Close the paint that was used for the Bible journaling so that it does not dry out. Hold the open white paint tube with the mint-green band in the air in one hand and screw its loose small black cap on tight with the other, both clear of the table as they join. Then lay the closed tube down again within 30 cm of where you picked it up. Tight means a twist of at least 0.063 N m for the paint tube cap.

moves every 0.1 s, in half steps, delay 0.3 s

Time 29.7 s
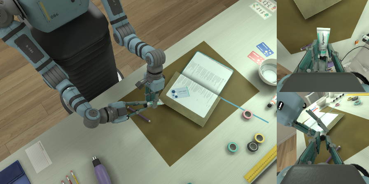C566 R501735342584540536515548413016e412709365 L512738348497590457555466424027e481708419

hold
R500498500504502501500
hold
hold
R500500500500500500510
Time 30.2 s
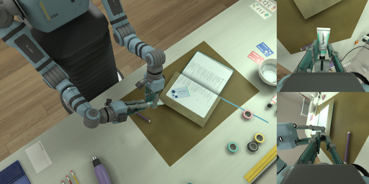C566 R501735342584540537481584450016e412709365 L512738348497590457555466424027e481708419

R500500500500500500509
hold
hold
R500500502493498497500
R500500502463482484500
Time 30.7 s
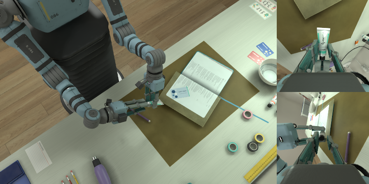C566 R501735342584540537481585450025e412709365 L512738348497590457555466424027e481708419

R500500500430466470500
R500498500412458461500
R498498500407456460500
R498500500407456460500
R500500500407456460500
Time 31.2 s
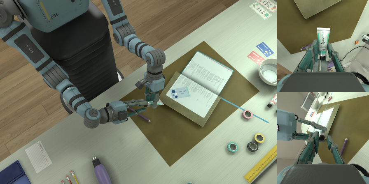C566 R501735342584540537502565424025e412709365 L512738348497590457555466424027e481708419

R500500500407454460500
R500500500405454460500
R500500500407456460500
R500500500409456459500
R500498500409456459500
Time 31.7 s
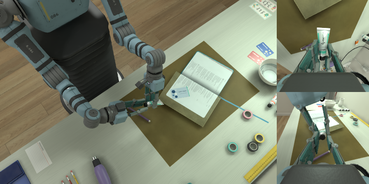C566 R501735342584541537547482413025e412709365 L512738348497590457555466424027e481708419

R500498500407456458500
R500500502407456458500
R500500500409456459500
R498500500407456460500
R498500500407456460500
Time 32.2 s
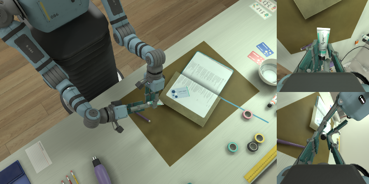C566 R501735342584540537549415480025e412709365 L512738348497590457555466424027e481708419

R500500500407456460500
R500500500407454460500
R500498500409456459500
R500500500414458461500
R500500500445474475500
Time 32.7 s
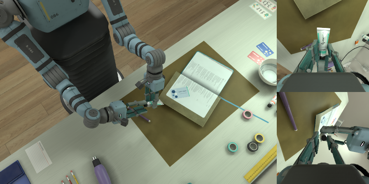C566 R501735342584540537509424564025e412709365 L512738348497590457555466424027e481708419

R500498500478490492500
hold
hold
R498500500500500500488
hold
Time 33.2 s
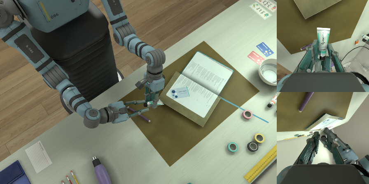C566 R501735342584540537477465591025e412709365 L512738348497590457555466424027e481708419

hold
hold
R500500500507504503500
R500500500540520517496
R500500500575536533500
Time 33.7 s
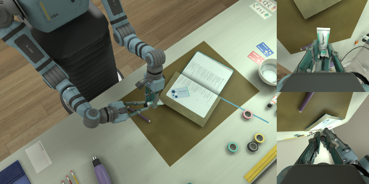C566 R500735342584541537477465591016e412709365 L512738348497590457555466424027e481708419

R500500500593544540500
R502498500597546541500
R500498500597548543500
R500498500598548545500
R500500500597548543500
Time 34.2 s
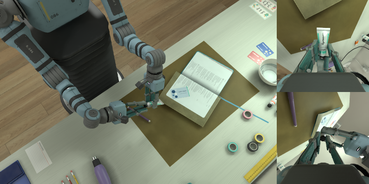C566 R500735342584540537510422562016e412709365 L512738348497590457555466424027e481708419

R500500500597548543500
R500500500597548543500
R500500500597548543500
R500500500597546543500
R500500500597546543500
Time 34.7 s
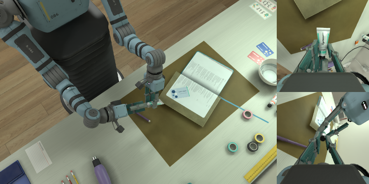C566 R501735342584540537552419471016e412709366 L512738348497590457555466424027e481708419

R500500500599548543500
R500500500597548543500
R498500500597546543500
R498500500593544542500
R498500500575536533500
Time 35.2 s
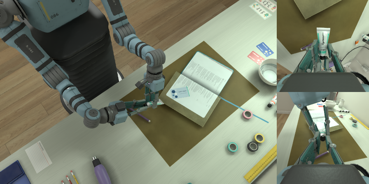C566 R501735342584540536541497409016e412709365 L512738348497590457555466424027e481708419

R498500500555526525500
R498500502544522520500
R500500502540520517500
R500500502526512510500
L500500498500500498497
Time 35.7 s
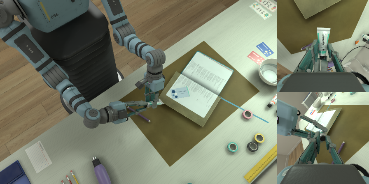C566 R501735342584541537503564423016e412709365 L512738348497590457555466424027e481708419

L500500498
hold
hold
hold
R498498502511504506500
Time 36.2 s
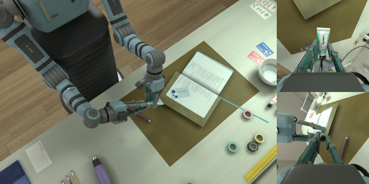C566 R501735342584540536493574434016e412709365 L512738348497591458554466423027e481708418

R498498502522508510500
R500498502518506507500
hold
hold
R498498502500500500516
hold
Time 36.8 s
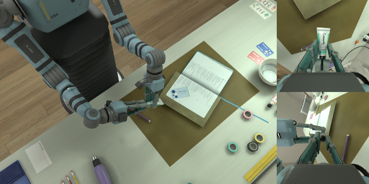C566 R501735342584541537487580442016e412709365 L512738348497591458554466423027e481708418

hold
hold
hold
R498498498
R493496497
R478490492
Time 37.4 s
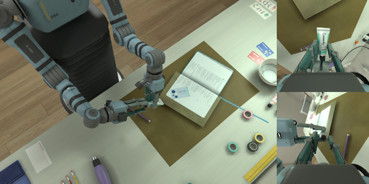C566 R501735342584541537486580442032e412709365 L512738348497590457554466423027e481708418

R463484486 L501500504
R454480482 L512506520502496500500
R454478480 L522516541504492497500
R456478480 L525524573507484495500
R458480483 L522528598511476492500
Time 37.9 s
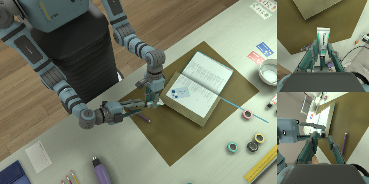C566 R495733340584541536486580442032e409711365 L512738349497590457555466424027e481708419

R474486490 L520530612515472491500
R489494498 L519532615517472491500
L519532616517472491500
R500500500 L520532608517474491500
L516540578523482502500
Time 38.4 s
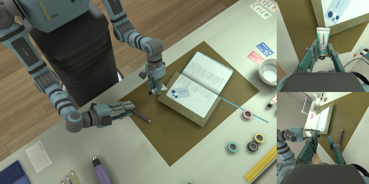C566 R486728336584541536486580442032e402713362 L518745371510593465566468432027e480718431

L512550543529488513500
R500500498 L507552515530494519500
L504544501524498518500
L500530500514500512500
L500516500
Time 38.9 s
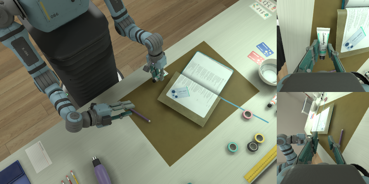C566 R486728336584541537487580442032e401713362 L522755390513598485577481439027e481723444

hold
L498500500
hold
L500500500
L500500500500500500511
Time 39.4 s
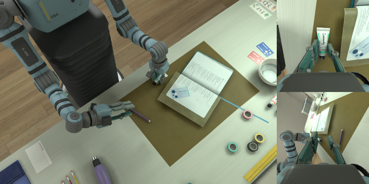C566 R486728336584541537487580442032e401713362 L522761390506600494578492438027e483720439

hold
hold
hold
L500496500498500498500
L496472503490500492500
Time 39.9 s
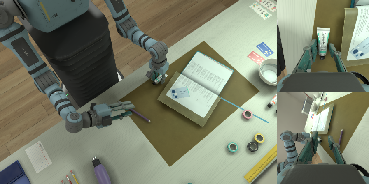C566 R486728336584541537487580442032e401713362 L522761390506600494578491438038e483721439

L494446509481500483500
L487436517476500478500
L482438522476500478500
L480442522476500478500
L482446522476500480500
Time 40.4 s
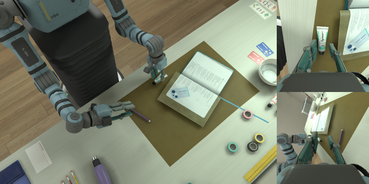C566 R486728336584540537487580442032e401713362 L521754391514598484577479439038e481723443

L488466514485500486500
hold
L500500500500500500500
hold
hold
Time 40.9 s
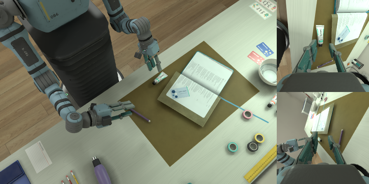C566 R486728336584540537487580442032e401713362 L517742396530590467571456445038e474727454

hold
hold
hold
hold
hold
